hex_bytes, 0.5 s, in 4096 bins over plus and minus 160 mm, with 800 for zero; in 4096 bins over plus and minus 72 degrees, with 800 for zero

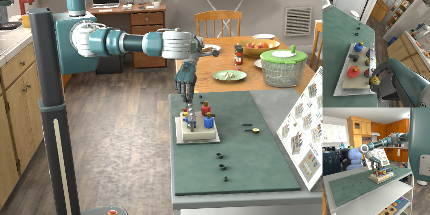R 81 630 1702, 1 100 0, -41 0 -91, 19, tips 15 28 125, 24 62 126, 7 63 126, -10 41 66, -22 39 60. Base. Camera 1548, -2 36 93, 100 5 0

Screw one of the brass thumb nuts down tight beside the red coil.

7FA81080B7F97FDB26FE58199047B77EC7A87DC7F57B17CF8008007E280C7FF7EA800800800
